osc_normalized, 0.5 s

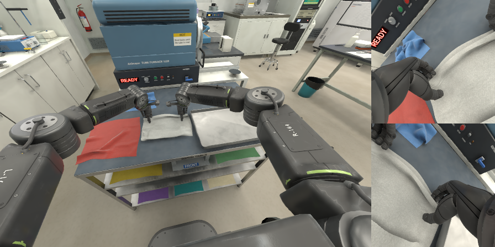R 648 -89 18, -20 0 -98, 98 0 -20, 40, tips 13 13 104, 18 65 105, 3 66 105, -10 66 102, -23 68 92. L 666 87 18, -21 0 -98, -98 1 21, 40, tips 12 -14 104, 18 -66 105, 3 -65 105, -11 -66 102, -23 -67 92. Base. Camera 134 -15 504, 68 -13 -72, -19 -98 0

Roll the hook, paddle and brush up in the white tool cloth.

[0.082, -0.001, 0.000, 0.000, 0.000, 0.000, 0.01, 0.000, 0.000, 0.000, 0.000, 0.000, 0.000, 0.000, 0.000, 0.000, 0.000, 0.000, 0.000, 0.000, 0.000, 0.000, 0.072, 0.001, -0.005, 0.000, 0.000, 0.000, 0.02, 0.000, 0.000, 0.000, 0.000, 0.000, 0.000, 0.000, 0.000, 0.000, 0.000, 0.000, 0.000, 0.000, 0.000, 0.000, 0.000, 0.000, 0.000]
